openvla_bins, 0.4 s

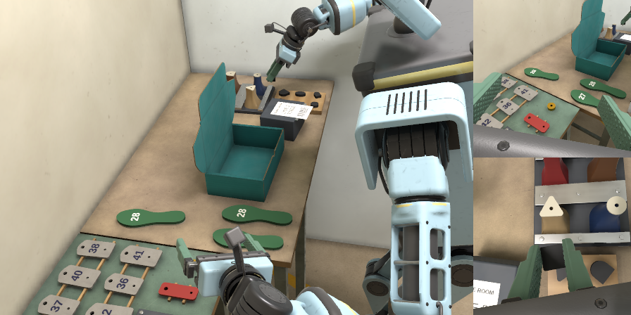R 111 -268 1710, -46 69 56, 7 -60 80, 24. L -36 149 899, -33 -32 89, 94 -1 34, 110. Base. Camera 934, -8 -80 -59

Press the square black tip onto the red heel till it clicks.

63 123 141 131 146 143 1 128 128 128 128 128 128 255 128 128 128
